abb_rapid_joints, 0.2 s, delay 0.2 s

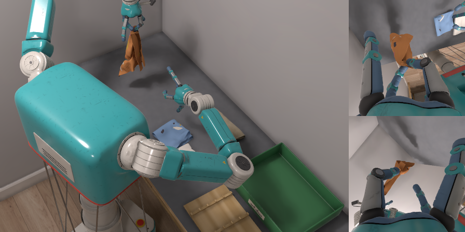R joints 49 45 -53 113 -101 34 77, 442 -7 204, 21 89 -41, -97 24 2, 45, tips 0 -29 123, 96 0 108, 0 29 123, -95 0 109. L joints 121 64 -103 93 -53 83 -29, 465 228 370, -2 -9 -100, 27 -96 8, 0, tips 0 7 121, 81 0 120, 0 -5 119, -75 0 122. Torso joints 435. Base. Camera -490 -829 1484, 49 43 -76, 67 -74 2
T_ROB_R: MoveAbsJ [48.7,45.1,-52.8,113.1,-101.1,33.6,76.6], vmax, fine, tool0;
T_ROB_R: g_MoveTo 44.6;
T_ROB_R: Set_thumb [0.0,-29.1,123.3];
T_ROB_R: Set_index [95.9,0.0,108.5];
T_ROB_R: Set_middle [0.0,28.8,123.0];
T_ROB_R: Set_ring [-95.5,0.0,109.3];
T_ROB_L: MoveAbsJ [121.1,63.9,-102.6,93.1,-53.3,83.2,-28.6], vmax, fine, tool0;
T_ROB_L: g_MoveTo 0.0;
T_ROB_L: Set_thumb [0.0,7.4,120.6];
T_ROB_L: Set_index [80.6,0.0,120.2];
T_ROB_L: Set_middle [0.0,-5.5,118.9];
T_ROB_L: Set_ring [-75.2,0.0,121.5];
Set_torso [435.4];
Set_base [0.0,0.0,0.0];

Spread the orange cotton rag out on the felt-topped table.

T_ROB_R: MoveAbsJ [47.6,42.4,-52.8,111.7,-101.9,30.5,74.4], vmax, fine, tool0;
T_ROB_R: g_MoveTo 44.9;
T_ROB_R: Set_thumb [0.0,-29.2,123.3];
T_ROB_R: Set_index [95.2,0.0,109.0];
T_ROB_R: Set_middle [0.0,29.7,123.1];
T_ROB_R: Set_ring [-96.7,0.0,108.5];
T_ROB_L: MoveAbsJ [122.9,60.4,-101.2,87.8,-50.5,85.8,-24.5], vmax, fine, tool0;
T_ROB_L: Set_thumb [0.0,-3.4,113.7];
T_ROB_L: Set_index [85.1,0.0,116.9];
T_ROB_L: Set_middle [0.0,8.7,109.7];
T_ROB_L: Set_ring [-75.9,0.0,121.5];
